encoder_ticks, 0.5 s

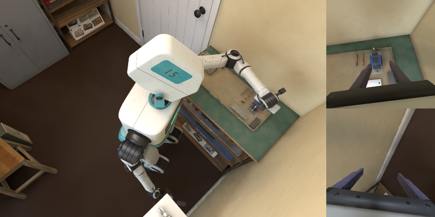R joints -10 0 24 52 -107 27 8, 344 -300 412, 62 14 -77, -78 11 -61, 128. L joints 79 44 -74 87 -125 106 105, 562 375 919, 16 44 -89, 94 -35 0, 67. Torso joints 328. Base. Camera 257 -356 2038, -18 37 -91, 90 44 0
1939,2044,2322,2638,830,2353,2134,128,2946,2551,1202,3036,621,3253,3241,67,328,0,0,2048

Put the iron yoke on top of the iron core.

1937,2044,2321,2641,828,2353,2137,128,2970,2416,1046,2967,618,3212,3386,67,328,0,0,2048
